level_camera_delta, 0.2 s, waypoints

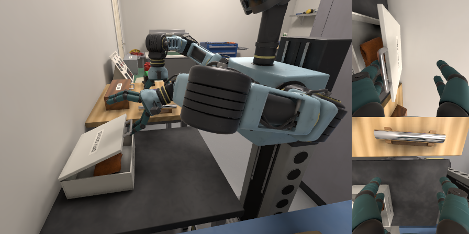R -75 276 749, 0 100 0, 98 0 18, 112, tips 19 -66 131, 19 66 131, -19 66 131, -19 -66 131. L -174 253 517, -91 38 -16, -37 -93 -7, 108, tips 19 60 131, 19 -64 129, -19 -64 129, -19 60 131. Base. Camera 1267, 0 45 89, 100 0 0

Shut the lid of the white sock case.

R500500500500500500500t500499500i500499500m500500499r500501500 L512547502500500501496t500500500i500504502m500504502r500501500 B500500500
